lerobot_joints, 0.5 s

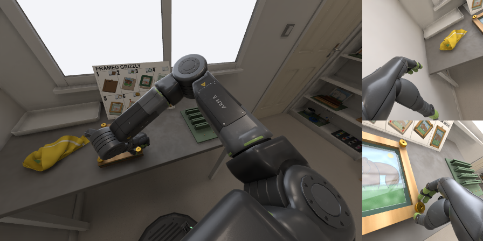R joints 107 13 -118 107 -106 94 -30, 448 -88 48, 0 0 -100, 56 -83 0, 31, tips 15 24 124, 24 70 126, 6 70 126, -10 40 66, -21 39 60. L joints 59 120 -19 124 114 -74 22, 298 408 348, 0 0 -100, -100 0 0, 96, tips 15 12 123, 21 -106 124, 4 -106 125, -13 -107 122, -28 -104 102. Torso joints 231. Base. Head -36 41. Camera 109 -47 541, 55 -45 -71, -59 -81 6
{"right_j1.pos": 107.3, "right_j2.pos": 13.2, "right_j3.pos": -118.3, "right_j4.pos": 106.9, "right_j5.pos": -105.6, "right_j6.pos": 94.1, "right_j7.pos": -29.7, "right_grip.pos": 32, "right_thumb_x.pos": 14.8, "right_thumb_y.pos": 24.2, "right_thumb_z.pos": 124.2, "right_index_x.pos": 23.6, "right_index_y.pos": 69.9, "right_index_z.pos": 125.7, "right_middle_x.pos": 6.2, "right_middle_y.pos": 69.7, "right_middle_z.pos": 125.6, "right_ring_x.pos": -9.9, "right_ring_y.pos": 40.5, "right_ring_z.pos": 66.4, "right_little_x.pos": -21.4, "right_little_y.pos": 38.6, "right_little_z.pos": 59.8, "left_j1.pos": 58.6, "left_j2.pos": 119.6, "left_j3.pos": -18.8, "left_j4.pos": 124.0, "left_j5.pos": 113.9, "left_j6.pos": -74.1, "left_j7.pos": 21.5, "left_grip.pos": 100, "left_thumb_x.pos": 15.0, "left_thumb_y.pos": 12.0, "left_thumb_z.pos": 123.1, "left_index_x.pos": 21.1, "left_index_y.pos": -105.6, "left_index_z.pos": 124.2, "left_middle_x.pos": 4.0, "left_middle_y.pos": -106.2, "left_middle_z.pos": 125.3, "left_ring_x.pos": -12.6, "left_ring_y.pos": -106.9, "left_ring_z.pos": 121.5, "left_little_x.pos": -28.2, "left_little_y.pos": -104.4, "left_little_z.pos": 102.2, "t1.pos": 230.7, "forward.pos": 0.0, "left.pos": 0.0, "turn_left.pos": 0.0, "pan.pos": -36.1, "tilt.pos": 40.5}

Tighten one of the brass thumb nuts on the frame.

{"right_j1.pos": 113.7, "right_j2.pos": 26.8, "right_j3.pos": -127.8, "right_j4.pos": 122.7, "right_j5.pos": -133.2, "right_j6.pos": 64.7, "right_j7.pos": -68.1, "right_grip.pos": 31, "right_thumb_x.pos": 14.8, "right_thumb_y.pos": 25.1, "right_thumb_z.pos": 124.3, "right_index_x.pos": 23.6, "right_index_y.pos": 68.4, "right_index_z.pos": 125.7, "right_middle_x.pos": 6.1, "right_middle_y.pos": 68.2, "right_middle_z.pos": 125.6, "right_ring_x.pos": -9.9, "right_ring_y.pos": 40.6, "right_ring_z.pos": 66.0, "right_little_x.pos": -21.0, "right_little_y.pos": 39.1, "right_little_z.pos": 59.4, "left_j1.pos": 58.7, "left_j2.pos": 119.6, "left_j3.pos": -19.3, "left_j4.pos": 124.0, "left_j5.pos": 113.7, "left_j6.pos": -73.9, "left_j7.pos": 21.5, "left_grip.pos": 100, "left_thumb_x.pos": 15.0, "left_thumb_y.pos": 12.0, "left_thumb_z.pos": 123.1, "left_index_x.pos": 21.1, "left_index_y.pos": -105.6, "left_index_z.pos": 124.2, "left_middle_x.pos": 4.0, "left_middle_y.pos": -106.2, "left_middle_z.pos": 125.3, "left_ring_x.pos": -12.6, "left_ring_y.pos": -106.9, "left_ring_z.pos": 121.5, "left_little_x.pos": -28.2, "left_little_y.pos": -104.4, "left_little_z.pos": 102.2, "t1.pos": 232.0, "forward.pos": 0.0, "left.pos": 0.1, "turn_left.pos": 0.0, "pan.pos": -36.1, "tilt.pos": 40.5}
